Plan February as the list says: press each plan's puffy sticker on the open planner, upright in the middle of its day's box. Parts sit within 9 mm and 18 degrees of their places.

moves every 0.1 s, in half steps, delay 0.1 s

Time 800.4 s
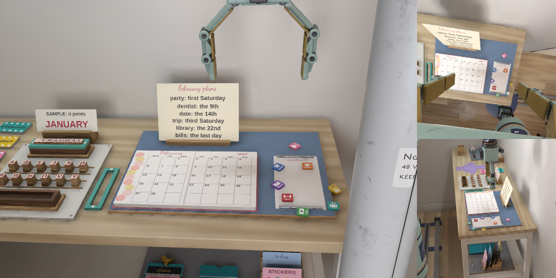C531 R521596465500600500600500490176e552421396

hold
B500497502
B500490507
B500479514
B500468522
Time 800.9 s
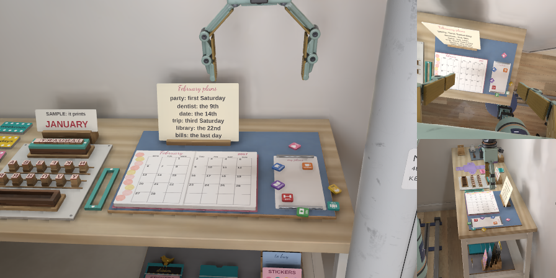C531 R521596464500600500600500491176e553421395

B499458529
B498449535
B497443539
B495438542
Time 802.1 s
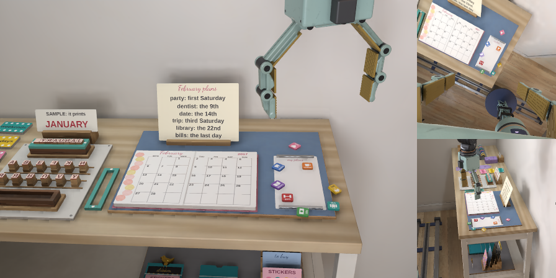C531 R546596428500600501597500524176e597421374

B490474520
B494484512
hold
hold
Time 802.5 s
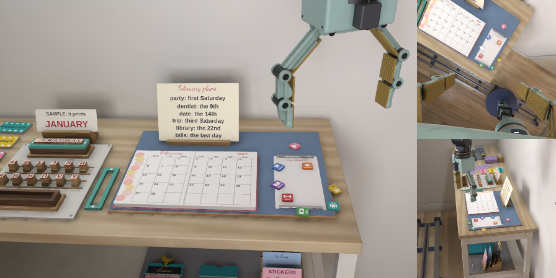C531 R551596421500600501596500529176e606421369

hold
hold
hold
hold
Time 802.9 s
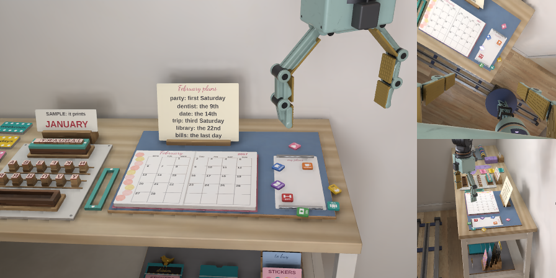C531 R550596421500600500596500529176e606421369

R507518510500522504460
R513538519500546509460
R520560527498568514460
R523568531496582518460
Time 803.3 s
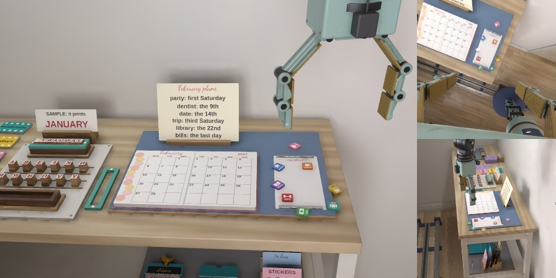C531 R552601424496600500600504508163e606422372

R524566533496580518460
R523560531494574517460
R520554524493564515460
R517544521492552512460
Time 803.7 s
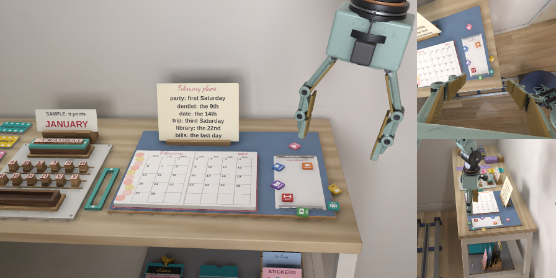C531 R557616431483599501584515448110e606429386

R512536517493544510460
R510534516493540510460
R512536517493540510467
R512534517491540509500
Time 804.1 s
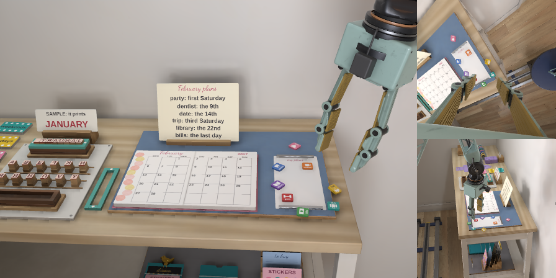C531 R560624435476597502562517424053e607433395

R512534517491542509500
R511536518490542511500
R511536518490542511500
R514538522488546512500
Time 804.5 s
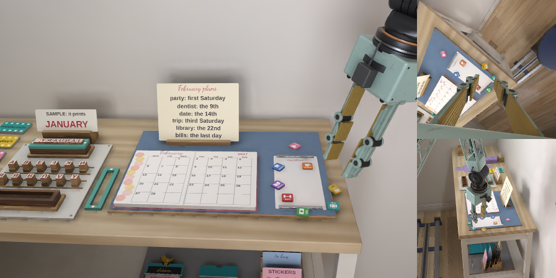C531 R562632438470595503535514407048e608439404

R513544524483552512500
R517546525483554514500
R514540522485548513500
R510530516489536510500
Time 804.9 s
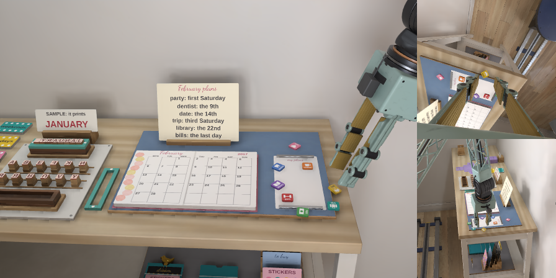C531 R565640442464593504502505400048e609445413

R503524508493520506500
R495520502
R494514499
R496508500
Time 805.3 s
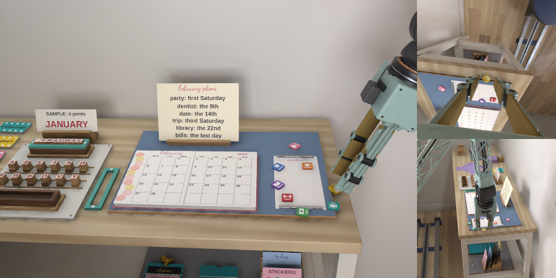C531 R565645444461592504489500401048e610451420

hold
hold
R493512501498500499500
R486524502
R486524502497500501500
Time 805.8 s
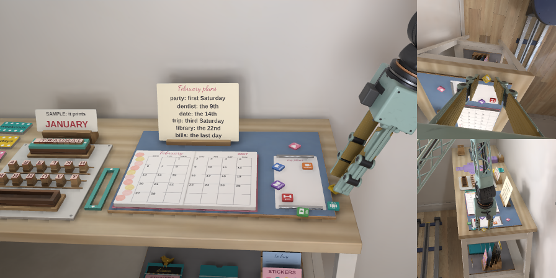C531 R564647444461592504489499401048e607454421

R493514501
hold
R498504499
hold
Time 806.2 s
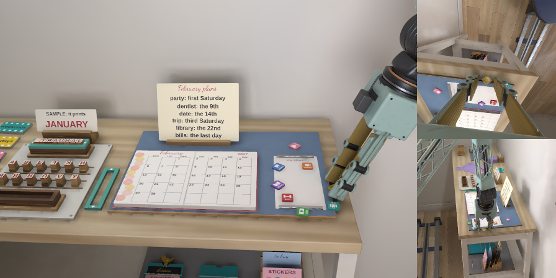C531 R563650444461592503489499401048e606456423

hold
hold
R500502500500498500476
hold
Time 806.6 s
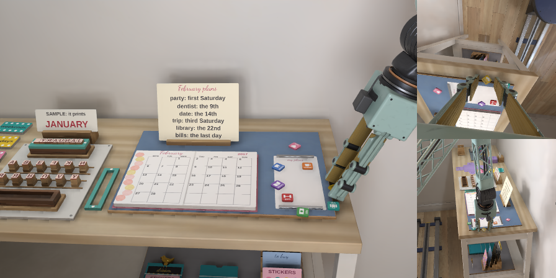C531 R563650444461592503489499401048e606456422

hold
R500502500
R500502500498500499494
hold
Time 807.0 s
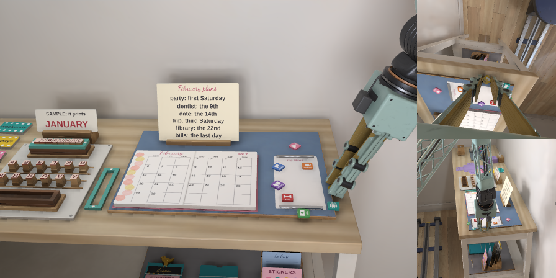C531 R563650444461592503490499400027e606456423

hold
hold
R504488500
R506474501502498501500
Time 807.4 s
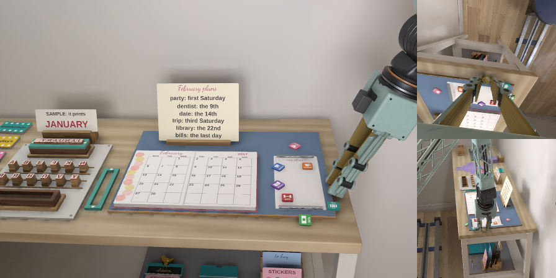C531 R563650444461592503490499401027e606455422

R490458507508482497500
R467454513515462492500
R451466519517450486500
R447482524519446487500
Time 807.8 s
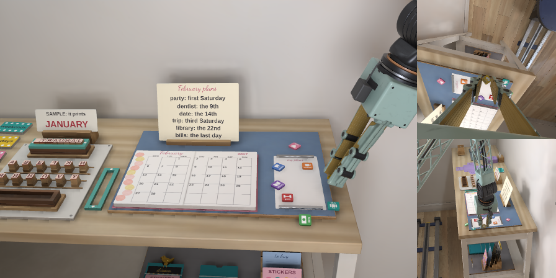C531 R559641446464593503508506401027e605449415

R446496526520444490500
R451496521518446491500
R452494522517450492500
R453496520515452492500
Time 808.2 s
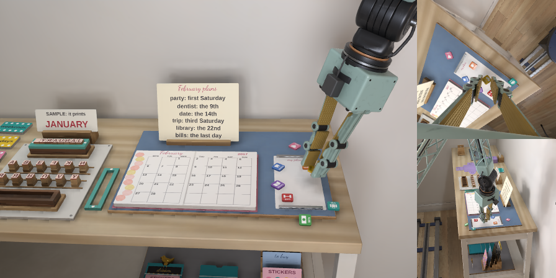C531 R549640451471596501547515413027e597450411

R453498520515450492500
R451498521513448491500
R448498522513444491500
R445498523513440491500
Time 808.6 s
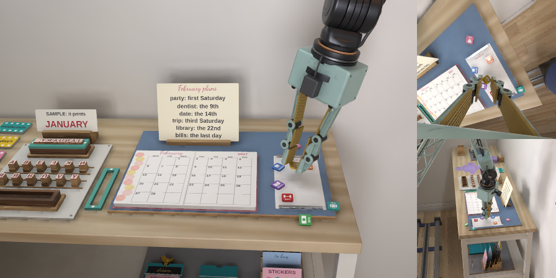C531 R539640455478598501576518438027e590454410

R435502527514430489500
R423502533515418487500
R418504535514410484500
R418504535513410486500
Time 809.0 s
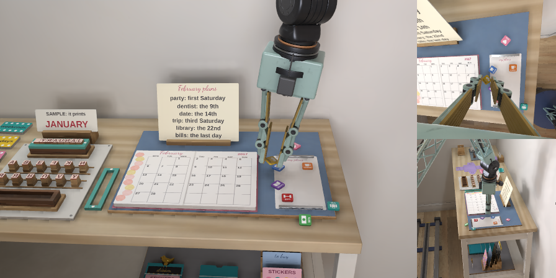C531 R525640461487599499599512489027e579462410

R418508535510410487500
R423508533508416488500
R443508524504436491500
R465506514502460496500
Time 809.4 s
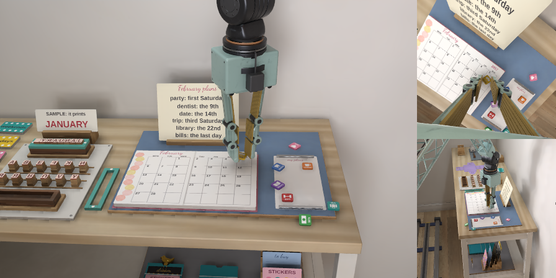C531 R508641468499600499586501550027e567474410

R484510506504482502500
R496516500
hold
hold
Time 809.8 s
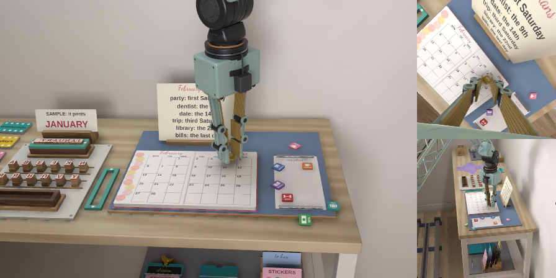C531 R505643470500600501580500561027e565476410

hold
hold
R500510500498498499500
R499516502498494499500
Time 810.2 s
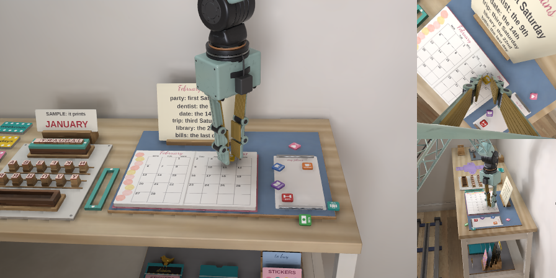C531 R505643470500600501580500560027e566476410

R499516502
R500508500500498500510
hold
hold
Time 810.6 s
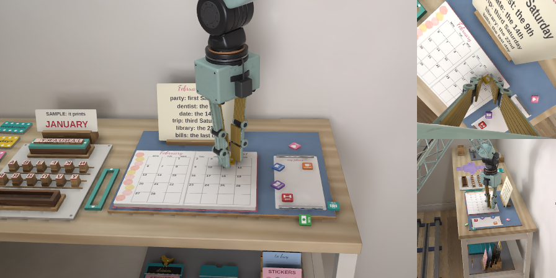C531 R505646470500600500578500563028e565478411

hold
R500500500
R500492500
R500484500500500500490
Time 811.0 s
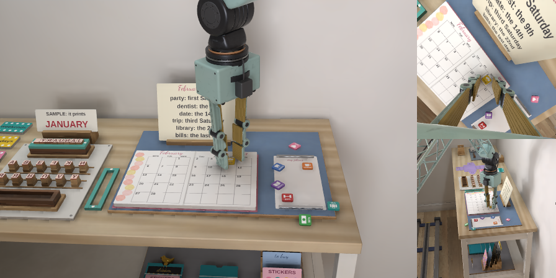C531 R505645470500600500578500563038e565477411

R500486500500500500462
hold
hold
hold
